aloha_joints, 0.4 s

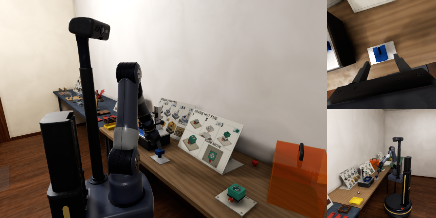R joints -63 24 111 -26 33 -116, 287 322 101, 32 10 -94, 31 -95 0, 70. Torso joints 470. Base. Camera 3 -748 649, 29 92 -27, 95 -30 -1
[-1.091, 0.412, 1.942, -0.446, 0.582, -2.021, 0.64, 0.470, 0.000, 0.000, 0.000]

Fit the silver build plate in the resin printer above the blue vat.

[-1.078, 0.456, 1.935, -0.468, 0.545, -2.001, 0.64, 0.469, 0.000, 0.000, 0.000]
